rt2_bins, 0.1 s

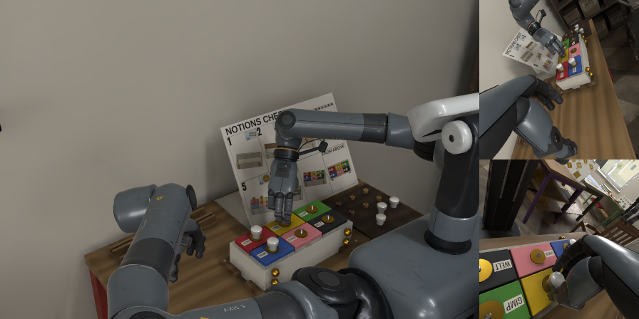R 562 -91 119, 0 0 -100, -67 74 0, 21, tips 17 28 123, 25 66 124, 6 65 125, -13 40 64. L 438 260 209, 1 0 -100, -52 85 0, 66, tips 17 -6 124, 27 -88 125, 6 -88 125, -13 -40 67. Base. Camera -333 623 936, 73 -47 -50, -54 -84 0

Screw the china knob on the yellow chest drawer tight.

0 128 128 128 128 127 101 239 128 128 128 128 128 128 128 128 128 128 128 127 128 128 128 128 128 128 80 128 128 128 128 128 128 128 128 128 128 128 128 128 128 128
